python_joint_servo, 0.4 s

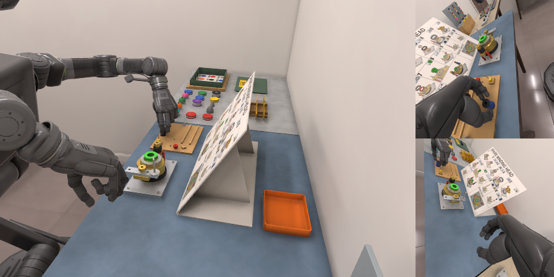R joints 121 80 -90 120 99 -70 9, 431 -288 163, 0 0 -100, 83 56 0, 22, tips 15 28 125, 24 65 125, 6 65 126, -10 40 66, -21 39 59. L joints 74 64 -59 108 98 -67 -27, 475 229 40, 1 0 -100, -41 91 0, 30, tips 15 -24 124, 24 -69 125, 6 -69 125, -10 -41 66, -21 -39 60. Torso joints 188. Base. Camera 619 -703 533, 2 87 -50, 100 -1 3
right.servo_j([2.111, 1.390, -1.574, 2.101, 1.735, -1.216, 0.155])
right.gripper.move(0.022)
right.move_thumb(0.015, 0.028, 0.125)
right.move_index(0.024, 0.065, 0.125)
right.move_middle(0.006, 0.065, 0.126)
right.move_ring(-0.010, 0.040, 0.066)
right.move_little(-0.021, 0.039, 0.059)
left.servo_j([1.290, 1.109, -1.031, 1.882, 1.709, -1.176, -0.478])
left.gripper.move(0.030)
left.move_thumb(0.015, -0.024, 0.124)
left.move_index(0.024, -0.069, 0.125)
left.move_middle(0.006, -0.069, 0.125)
left.move_ring(-0.010, -0.041, 0.066)
left.move_little(-0.021, -0.039, 0.060)
torso.move(0.188)
base.move(0.000, 0.000, 0.000)

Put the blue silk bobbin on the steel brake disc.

right.move_index(0.023, 0.065, 0.126)
right.move_ring(-0.010, 0.040, 0.065)
left.servo_j([1.285, 1.109, -1.033, 1.882, 1.706, -1.172, -0.479])
left.gripper.move(0.021)
left.move_thumb(0.015, -0.029, 0.124)
left.move_index(0.024, -0.064, 0.125)
left.move_middle(0.006, -0.064, 0.125)
left.move_little(-0.021, -0.040, 0.060)
